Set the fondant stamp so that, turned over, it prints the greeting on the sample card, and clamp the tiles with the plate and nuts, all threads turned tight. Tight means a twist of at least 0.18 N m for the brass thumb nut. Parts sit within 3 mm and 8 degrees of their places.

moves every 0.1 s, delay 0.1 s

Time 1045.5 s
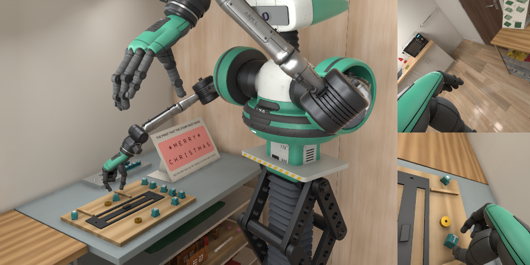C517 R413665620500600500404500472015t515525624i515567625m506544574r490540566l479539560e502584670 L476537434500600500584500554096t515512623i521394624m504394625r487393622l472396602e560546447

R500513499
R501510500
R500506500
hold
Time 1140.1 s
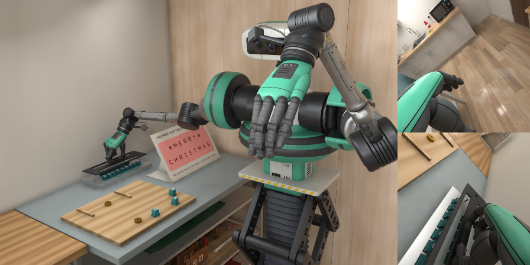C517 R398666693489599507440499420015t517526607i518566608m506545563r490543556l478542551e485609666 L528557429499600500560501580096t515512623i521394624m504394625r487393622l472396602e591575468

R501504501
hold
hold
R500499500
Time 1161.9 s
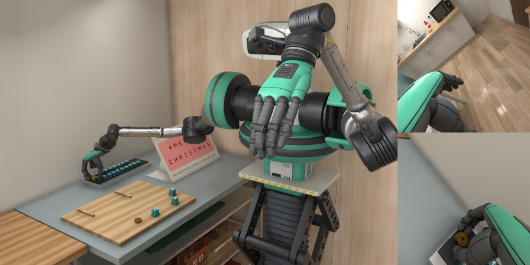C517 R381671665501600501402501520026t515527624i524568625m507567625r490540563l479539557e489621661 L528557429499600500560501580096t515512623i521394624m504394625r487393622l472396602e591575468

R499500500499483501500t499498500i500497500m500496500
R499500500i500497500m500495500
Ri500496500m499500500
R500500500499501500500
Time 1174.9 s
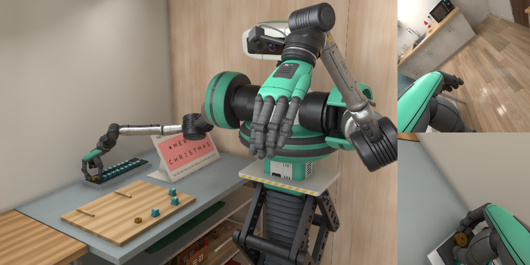C517 R380671666501600500401501511023t515526625i524563626m506566626r490540564l479539558e488619662 L528557429499600500560501580096t515512623i521394624m504394625r487393622l472396602e591575468

Rt500501500i500499500m500495500
Rm500495500
R500501500500500500500t499503499i500497499m500499499
Rt500510498i499494499m500498499
R500501501500502500500t501516496i499491498m500495498r500500497l500501498
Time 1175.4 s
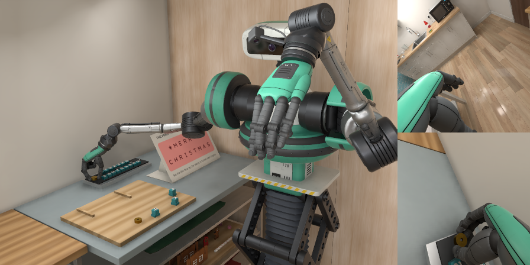C517 R380671665500600500401500490020t515527625i524562626m506562626r490540566l479539559e488618663 L528557429499600500560501580096t515512623i521394624m504394625r487393622l472396602e591575468

R500501501500516500500t501521494i498490497m500492497l501500497
R499502501500534500500t501520494i498490496m500492496r500500497l501500497
R499502501501545500500i498489496m500492496r500500497l501500498
R499502501501549499500t503520494r500500497l500500498
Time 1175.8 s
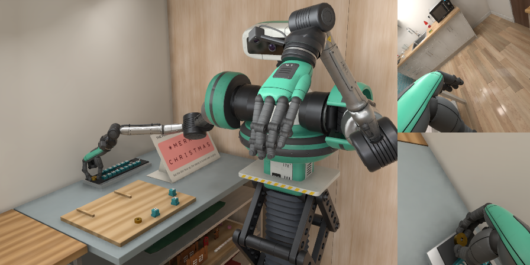C517 R380671665500600499402500519017t514529625i524560626m506561625r490540562l479539556e489619663 L528557429499600500560501580096t515512623i521394624m504394625r487393622l472396602e591575468

R499502501501549499500t504519494r500500497l500500498
R499502501500550500500e478505481
R500502501501550500500t505520494r500501497l500501498
R500502501501549499500
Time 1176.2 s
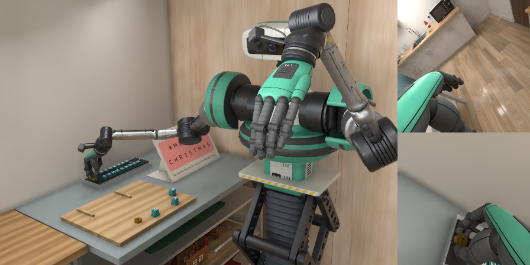C517 R380671666500600499435501576017t514529625i525560625m506561625r490540559l479539554e484622657 L528557429499600500560501580096t515512623i521394624m504394625r487393622l472396602e591575468

R500502501501549499500
R500502501500549499500r499501499l500501499
R500502501500546499500
R500502500500542499500e461477464
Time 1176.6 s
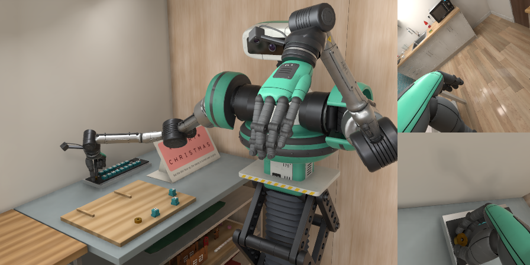C517 R380671666499600499496501600017t514529625i525559625m506561625r490541557l479541552e470620646 L528557429499600500560501580096t515512623i521394624m504394625r487393622l472396602e591575468

R501501500501535499500t503513497i498495499m500495498
R501501500500520499500t501503500i500499500m500498500e479480481
R500501500500503499500t500499500i500501500m500501500
R500502499499483500500t500498500i500501500e515515517
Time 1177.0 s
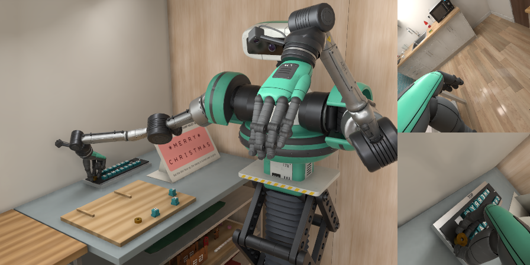C517 R380671667500600500534500594018t514528625i525560626m506563626r490541557l478541552e457612634 L528557429500600500560501580096t515512623i521394624m504394625r487393622l472396602e591575468

R500501500499470500500t501498500i500502500m500502500e529526526
R500501501499460500500t501497500i500502500m500502500
R499501501500455500500t500496500i500508500m500505500r500500502l500500502e539521532
R499501500500452500500t500498500i500509500m500505500r500500504l500500503
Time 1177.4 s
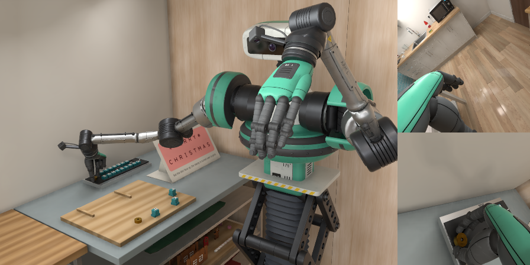C517 R380671666500600500492500600023t515525625i525562625m506565625r490541557l478541552e466619643 L528557429499600500560501580096t515512623i521394624m504394625r487393622l472396602e591575468

R500501500499451500500i499509500m500504500r500499503l500499503
R500501500499450501500i499507500r500499506l501497504
R501501500499450501500t500501500i499504500l501498503
R501501500500451501500t500501499r500500504l501499503
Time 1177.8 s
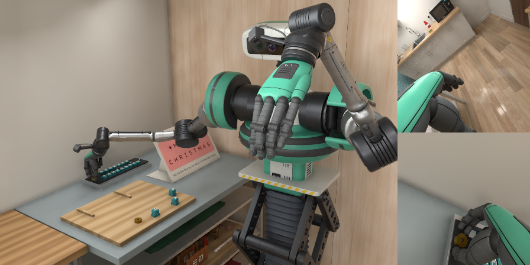C517 R380671666500600500432500573032t515524625i524573625m506569625r490540563l478539557e481623654 L528557429499600500560500580096t515512623i521394624m504394625r487393622l472396602e591575468

R500501500500451501500t499502499r500500502l500501502e518490520
R500500500499450501500t499505500i500496500m500495500
R500500500499450501500t499503500
R500500500499463501500t500498500i500496500m500496500
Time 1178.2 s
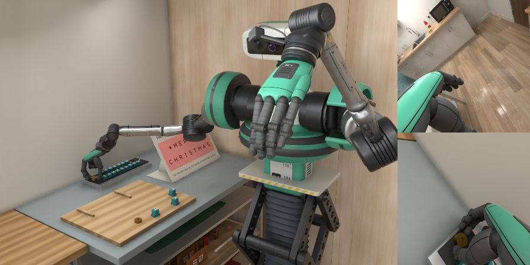C517 R380671665501600500401501514027t515527624i523571625m506567625r490540566l478539559e489620661 L528557429499600500560501580096t515512623i521394624m504394625r487393622l472396602e591575468

R499500501500481501500i500496500m500496500
Rt499497500i500496500m500495500
R500500500i500496500
R501500500499501500500i500496500m500501500
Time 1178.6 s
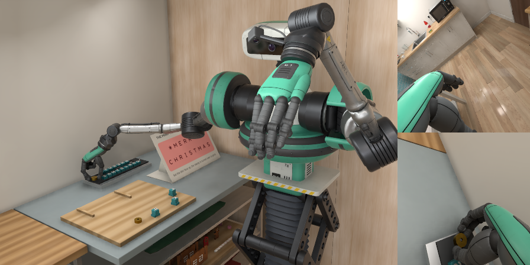C517 R380671666500600500401500489024t516525624i523566625m506562625r490540566l478539559e487618662 L528557429499600500560501580096t515512623i521394624m504394625r487393622l472396602e591575468

R501500500499502500500i500496500m500501500
R500501500500513500500i500496500
R500501500501530500500i500496500
R500501501500543500500i500495500
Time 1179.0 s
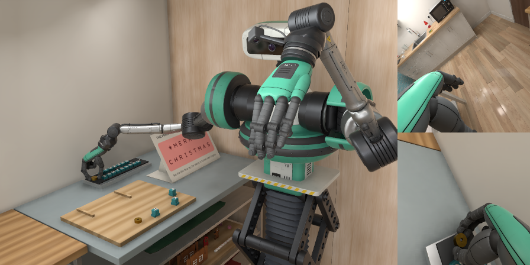C517 R380671666500600500400500501023t515524624i523562625m506563625r490540566l478539559e488618662 L528557429499600500560501580096t515512623i521394624m504394625r487393622l472396602e591575468

R500502501500548500500t500502500i500499500m500499500
R500502502501549499500t501509498i499497498m500496498r500500499l501500499
R500502502501550499500t501515496i499495497m500493497r500500497l501500497
R500501501501550499500t501516496i499493498m500492497
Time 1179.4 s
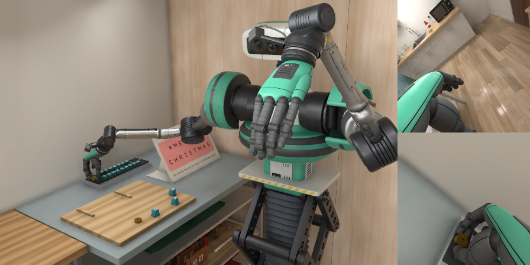C517 R380671666500600499421500561018t515527624i524560625m506562625r490540565l479539559e486622659 L528557429499600500560501580096t515512623i521394624m504394625r487393622l472396602e591575468

R500501501501549499500r500500497l501500497e468498475
R501501501501549499500t502515496m499492497r500500497
R501501501500549499500l500501498
R501501500500546499500t503515496r500500497l500500498
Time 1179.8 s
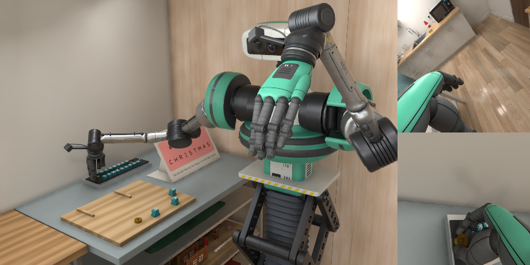C517 R380671666499600500477500597017t514528624i524558625m506562625r490540561l479539555e474622649 L528557429499600500560501580096t515512623i521394624m504394625r487393622l472396602e591575468

R501501499500542499500
R501501499500536499500t502511497i499496498m500494497l500500499e464471467
R501501500500523499500t501503499i500499499m500498499r500500501
Rt500499500i499500500m500499500l500500501
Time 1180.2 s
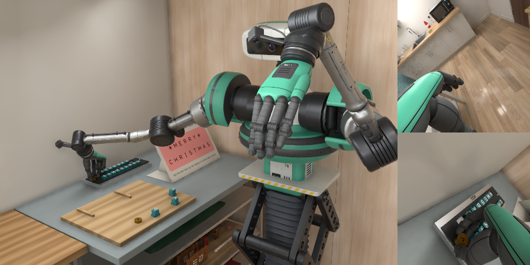C517 R380671667500600500532500595017t514529624i524559625m506562625r490540559l478540553e459615636 L528557429499600500561501580096t515512623i521394624m504394625r487393622l472396602e591575468

Rt500499500i500501500m500501500
R501500499t500498500i500502500m500502500
Rt500498500i500503500m500503500
Rt500496500i500504500m500504500
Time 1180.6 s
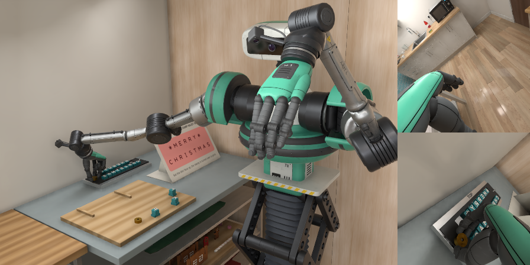C517 R381671667500600500535500594021t514526624i524561625m506564625r490540560l478540554e456612634 L528557429499600500560501580096t515512623i521394624m504394625r487393622l472396602e591575468

Rt500498500
Rt500501500i500503501
hold
Rt500501500
R500501501
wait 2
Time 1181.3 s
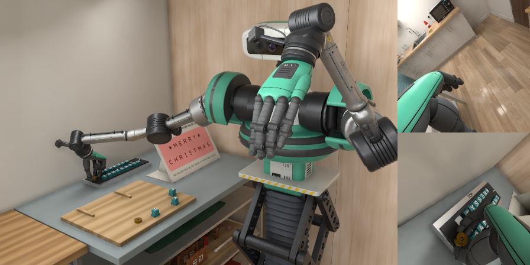C517 R381671666500600500535500594025t514525624i524563625m506568625r490540560l478540554e456612634 L528557429499600500560501580096t515512623i521394624m504394625r487393622l472396602e591575468

hold
R500501499500487500500i501503500e514514513
R500501500499473500500e527527523
R501500502499463500500
R500500502500458500500
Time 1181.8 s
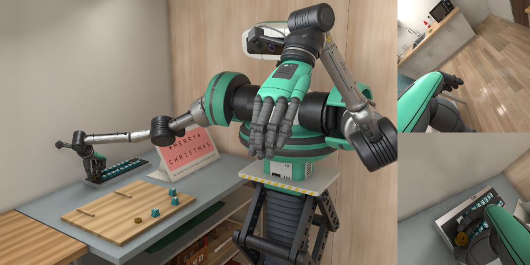C517 R380671666500600500518500598026t514525624i524565625m506568625r490540560l478540554e461617638 L528557429500600500561500580096t515512623i521394624m504394625r487393622l472396602e591575468

R499500501500453501500
R499500500499451501500i500499500
R500500500499451500500
R500500499500451500500
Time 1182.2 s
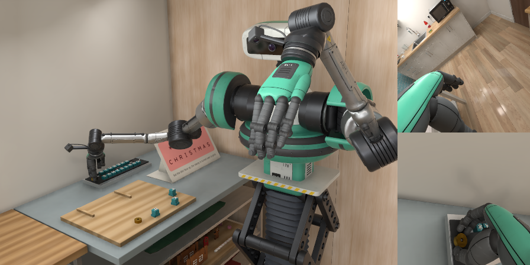C517 R380671666500600500458500591026t514525624i524565625m506568625r490540560l478540554e477623650 L528557429499600500560500580096t515512623i521394624m504394625r487393622l472396602e591575468

R500500499500451501500i500499501
R500500500499451501500
R500500500499451501500t501503501i499498501m500497501r500501506l501499505
R500500500499451501500t501504501i499495500m500496501
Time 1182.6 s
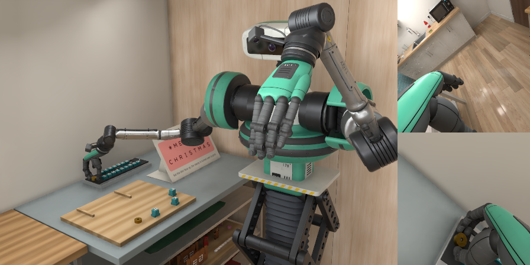C517 R380671666501600500411501545026t514525624i524564625m506568625r490540560l478540554e487623659 L528557429499600500560501580096t515512623i521394624m504394625r487393622l472396602e591575468

R500500500499457501500t501504500i500494500m500495500l500500504
R499500500499474501500t500499500i500499500m500494500
Ri500499499m500494499
Rm500494500
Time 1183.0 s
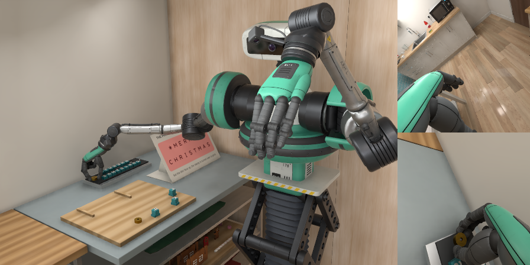C517 R380671666500600500400500491020t515526625i524562626m506562626r490541566l479539559e488619662 L528557429499600500560501580096t515512623i521394624m504394625r487393622l472396602e591575468

R501500500t500507499i499495499m500499499
Rt501514497i499492499m500497498r500500497l500500498
R501501500500507500500t502520494i499490497m499493496l501500497
R500501500500523499500i498489496m499492496r500500497
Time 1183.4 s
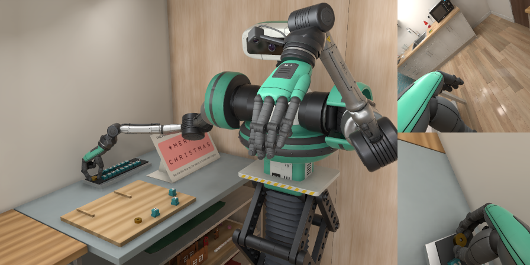C517 R380671666500600500400500490018t515527625i524561626m506561625r490541565l478539558e488619662 L528557429499600500560501580096t515512623i521394624m504394625r487393622l472396602e591575468

R500501500500539499500t502519495i498489496m499491496r500500497l501501497
R500501500500547500500t503518495r500500497
R500501501501549500500t504518495r500500497l500500498
R499501502501549500500t506518495r500500497l500500498
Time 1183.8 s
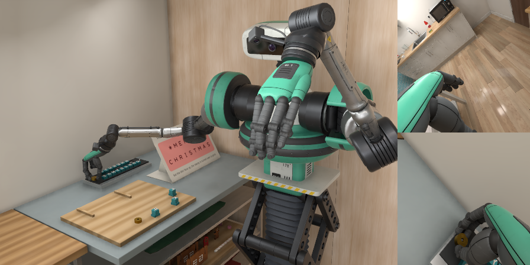C517 R380671665500600499409500541016t511529624i526559626m505561625r490541561l479540555e488622660 L528557429499600500560501580096t515512623i521394624m504394625r487393622l472396602e591575468

R500501503501550499500e474502479
R500501502500550499500t507518495m501489496r500501497l500501498
R500501502500549499500
R500501501500549499500
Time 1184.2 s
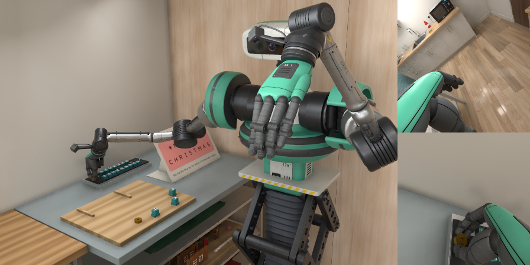C517 R380671666500600499455500589016t515528624i525558625m506560625r490541558l479540552e479623652 L528557429499600500560501580096t515512623i521394624m504394625r487393622l472396602e591575468

R500502500500548499500t502518494m500491496r499501499l500501499
R500502500500544499500
R500502499500540499500t502517496i497492498m500492497e460471466
R500501500500528499500t502508499i499497499m500496499
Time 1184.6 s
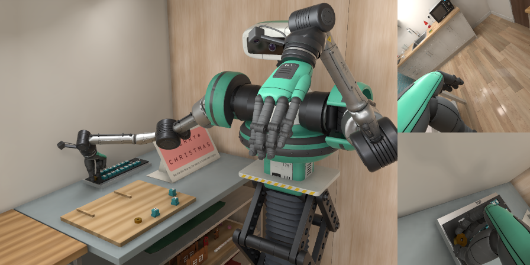C517 R381671667499600500517500599016t515528624i525558625m506560625r490542556l478542551e464619639 L528557429499600500560501580096t515512623i521394624m504394625r487393622l472396602e591575468

Rt501499500i500500499m500499500r501499500l500499501
R500502499499492500500t501499500i500501500m500500499
R499501500499474500500t501498500i500502500m500501500e525522525
R499501500499462500500t501498500i500502500m500502500
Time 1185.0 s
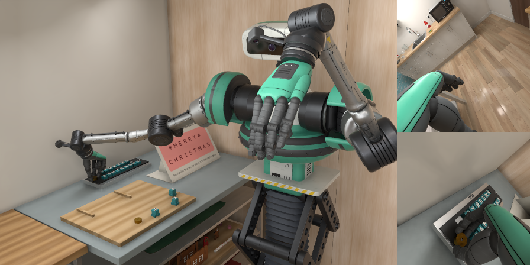C517 R381671667500600500526500597019t515527625i525560625m506562626r491541557l478541552e458614635 L528557429499600500560500580096t515512623i521394624m504394625r487393622l472396602e591575468

R499501501499456500500t500496500i500504500m500503500
R499501500499452500500t500495500i500510500m500508500r500499502l501500502
R499500500499450500500t500498500i500511500m500509500r499499506l501498503
R500500499499450501500t500501500i499510500m501507500r499499505l501499505
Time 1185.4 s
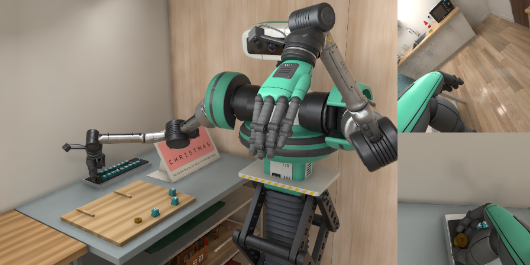C517 R380671666501600500467500594029t515522625i525566625m506567625r491540558l478540553e472622648 L528557429499600500560500580096t515512623i521394624m504394625r487393622l472396602e591575468

R500500500499450501500i498506500m501504500
R500500500499450501500t499502500i498504500r500500505l500500503e527495524
R500500500499450501500t499505499i499498500m500498500r500501503l500500502
R500500500499450501500t500510498i500494500m499495499r500501500l501500500
